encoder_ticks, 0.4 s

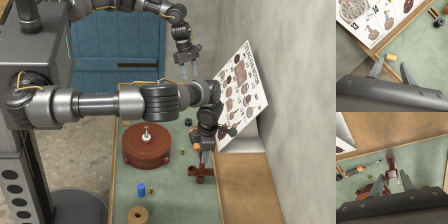R joints 103 12 -126 77 -60 20 -24, 606 -167 162, -1 0 -100, 1 -100 0, 43. L joints 67 51 -77 73 -60 5 51, 606 386 78, 24 -37 -90, -83 -55 1, 46. Torso joints 811. Base. Camera 405 -1148 1294, 5 73 -69, 100 -4 4
3218,2183,619,2924,1361,2272,1772,43,2810,2633,1169,2874,1364,2104,2629,46,811,0,0,2048

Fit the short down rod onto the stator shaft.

3218,2184,619,2925,1361,2271,1773,3,2810,2633,1169,2874,1363,2104,2629,46,811,0,0,2048
